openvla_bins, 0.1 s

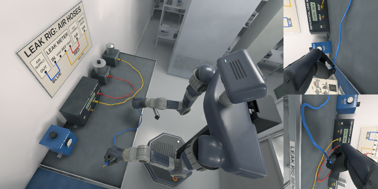R -47 55 1018, -31 -21 93, -93 25 -25, 2, tips 15 35 125, 16 59 126, 7 45 62, -10 43 56, -22 42 51. L -188 373 765, -61 76 20, 66 64 -39, 2, tips 17 -35 124, 16 -59 126, 7 -45 63, -11 -43 55, -22 -42 51. Base. Camera 943, 9 -58 -81

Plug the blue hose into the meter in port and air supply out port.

116 134 120 127 120 117 0 128 130 127 128 126 126 128 128 128 128 128 128 128 128 128 120 123 128 128 137 138 0 127 131 129 127 126 130 128 128 128 128 128 128 128 128 128 128 128 128
